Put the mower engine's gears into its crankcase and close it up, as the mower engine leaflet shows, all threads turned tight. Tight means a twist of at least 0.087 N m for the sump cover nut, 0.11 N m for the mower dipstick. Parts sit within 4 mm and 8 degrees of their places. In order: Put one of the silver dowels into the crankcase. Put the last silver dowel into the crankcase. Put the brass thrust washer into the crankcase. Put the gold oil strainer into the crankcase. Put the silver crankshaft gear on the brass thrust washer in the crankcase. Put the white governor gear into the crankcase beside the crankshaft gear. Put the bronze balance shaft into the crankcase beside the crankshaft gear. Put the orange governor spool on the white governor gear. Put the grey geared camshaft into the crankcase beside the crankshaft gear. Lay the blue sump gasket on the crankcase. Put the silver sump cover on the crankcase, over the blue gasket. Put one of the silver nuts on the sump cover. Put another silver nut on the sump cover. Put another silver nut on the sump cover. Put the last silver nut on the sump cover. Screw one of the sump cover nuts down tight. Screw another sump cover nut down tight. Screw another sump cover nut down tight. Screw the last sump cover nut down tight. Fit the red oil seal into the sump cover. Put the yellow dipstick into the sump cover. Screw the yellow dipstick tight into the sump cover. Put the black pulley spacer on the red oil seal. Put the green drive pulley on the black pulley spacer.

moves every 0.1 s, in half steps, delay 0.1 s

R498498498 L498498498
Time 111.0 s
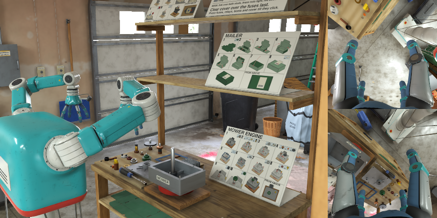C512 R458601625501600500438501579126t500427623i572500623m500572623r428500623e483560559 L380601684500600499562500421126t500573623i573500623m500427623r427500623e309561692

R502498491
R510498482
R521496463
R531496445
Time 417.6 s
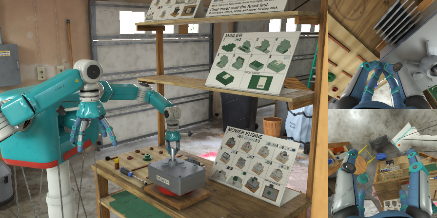C512 R445574494501600500532500595126t500427623i572500623m500572623r428500623e389550460 L510645660500600501566501425000t500505622i508500621m500493622r492500622e470572716

Lt500513503i508500502m500489503
L498506500t500510502m500489503r493500502
Lt500505501m500496501
Lt500504501m500499500
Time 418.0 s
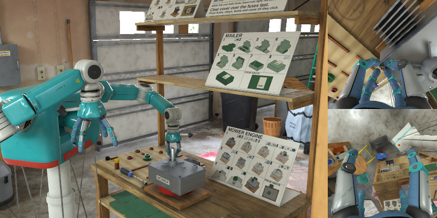C512 R445574494500600500532500595126t500427623i572500623m500572623r428500623e389550460 L510646660499600501566501425018t500515622i516500623m500483623r486500622e470573716

L498496498500470500500m500502500e502492500
L498488498500426500500t500502501r496500501
L500486500500398500500t500500501
L498490502500390500500t500498500r499500500
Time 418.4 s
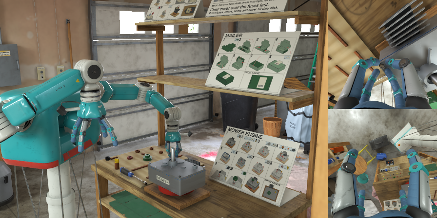C512 R445574494500600500532500595126t500427623i572500623m500572623r428500623e389550460 L510645660499600501583501444023t500519623i517500623m500483623r483500623e470571716

L498496500500388500500r501500500
L498498500500390500500r502500500
L500498500500388500500
L498498500500388500500
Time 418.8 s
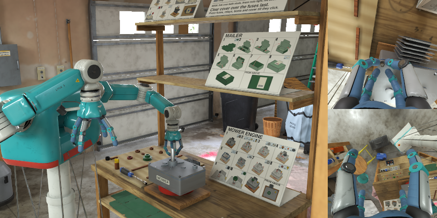C512 R445574494500600500532500595126t500427623i572500623m500572623r428500623e389550460 L510644660499600501597501524020t500517623i517500623m500483623r482500624e470573717

L498496500500390498500
L498496500500388500500
L498498500500388500500e500500500
L498498500500390500500
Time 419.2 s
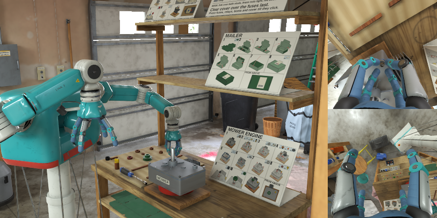C512 R445574494500600500532500595126t500427623i572500623m500572623r428500623e389550460 L510644660499600501546500589020t500517623i517500623m500483623r483500624e469575717

L500498500500390500500
L498498500500388500500
L498498500500388500500
L498496500500390498500
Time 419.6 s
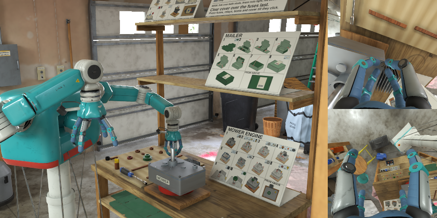C512 R445574494500600500532500595126t500427623i572500623m500572623r428500623e389550460 L510645660499600501465499594020t500517623i517500623m500483623r483500624e469576717

L498498502500390498500
L498498500498388500500
L498498500498388500500
L500498500500388500500
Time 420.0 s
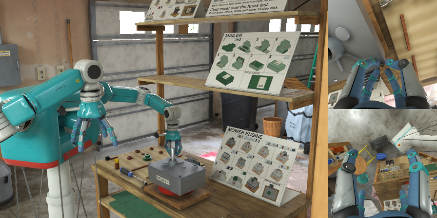C512 R445574494500600500532500595126t500427623i572500623m500572623r428500623e389550460 L510645660499600501407499537020t500517623i517500623m500483623r483500624e468578717

L500498500500388500500e500506498
L498496500500388500500
L498496502500388500500
L498498500500388500500
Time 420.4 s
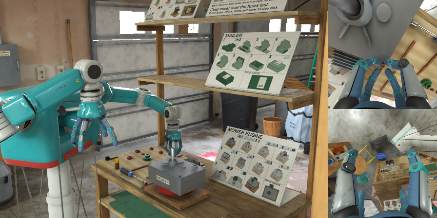C512 R445574494500600500532500595126t500427623i572500623m500572623r428500623e389550460 L510644660499600501411499455020t500517623i517500623m500483623r483500624e468580717

L498498500500390498500
L498498500500390498500e498508500
L498500500500388500500
L500504500500388500500
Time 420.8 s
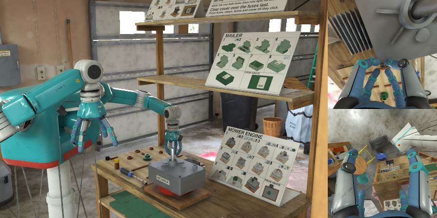C512 R445574494500600500532500595126t500427623i572500623m500572623r428500623e389550460 L510645660499600501474501404020t500517623i517500623m500483623r483500624e467582717

L498504500500418500500
L498500500500464500500
L498498500
hold
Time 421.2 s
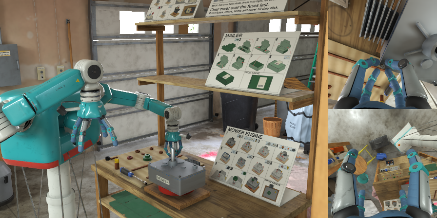C512 R445574494500600500532500595126t500427623i572500623m500572623r428500623e389550460 L510646660499600501531501405020t500517623i517500623m500483623r483500624e467585716

Lt500499500i499500500m500501500r502500500
Lt500495500i495500500m500506500r506500500
hold
Lt500495500i494500500m500506500r506500500
Lt500495500i494500500m500506500r506500500
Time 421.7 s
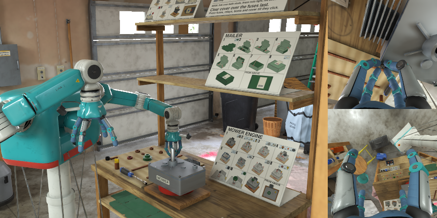C512 R445574494500600500532500595126t500427623i572500623m500572623r428500623e389550460 L510646660499600501531501405012t500513623i513500624m500487624r487500624e467585716

Lt500495500i494500500m500506500r503500500
Lt500495500i494500499m500502499r501500499
Lt500497497i494500496m500507495r508500495
Lt500493495i488500492m500514491r515500491
Lt500492495i488500492r516500492
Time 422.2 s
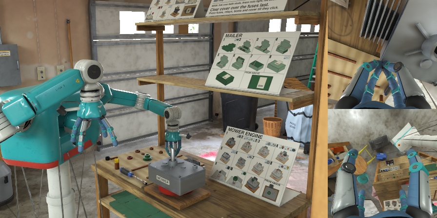C512 R445574494500600500532500595126t500427623i572500623m500572623r428500623e389550460 L510645660499600501531501405006t500510624i509500624m500490624r489500624e467585716

Lt500493496r514500493
L500502500500528500500t500497498i494500497m500507497r508500496
L500504500498574500500t500496498i492500496m500508496r509500495
L500506500498604500500t500495497i491500495m500509495r511500494
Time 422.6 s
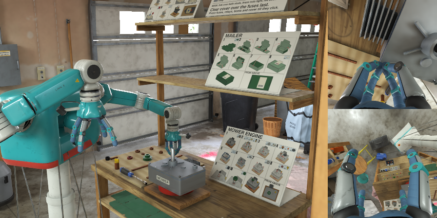C512 R445574494500600500532500595126t500427623i572500623m500572623r428500623e389550460 L510645660499600501523501403000t500507622i507500622m500493622r492500622e467584716

L500508500500612500500t500494497i490500494m500511494r512500493e504488499
L500510500500612500500t500494496i489500493m500512493r513500492e504488499
L500510500500612500500t500493495i487500492m500513492r514500491e504490499
L500510500500614500500t500492495i486500491m500514491r516500490
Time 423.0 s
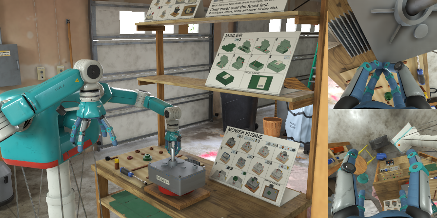C512 R445574494501600500532500595126t500427623i572500623m500572623r428500623e389550460 L510645660499600500447500415000t500507622i507500622m500493622r492500622e468581717

L500510500500612500500r516500491
L498510500500612500500
L498510500500614500500i486500492
L498510500502614500500
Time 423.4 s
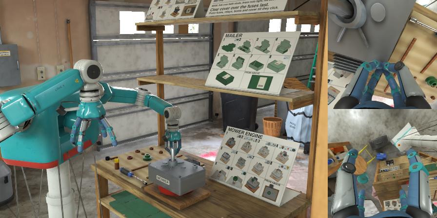C512 R445574494501600500532500595126t500427623i572500623m500572623r428500623e389550460 L510645660500600500401500483000t500506621i507500622m500494622r493500622e468579717

L498510500502614500500
L498510500500612502500
L500510500500612502500
L500510502500612500500e504492497
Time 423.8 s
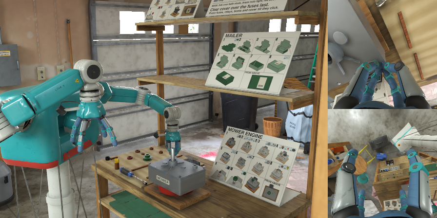C512 R445574494501600500532500595126t500427623i572500623m500572623r428500623e389550460 L510645659500600500422500562000t500506621i507500622m500494622r493500622e469578717

L498510502500612500500e502492500
L500510502502612500500e504494497
L500510502502614500500
L500510502500614500500
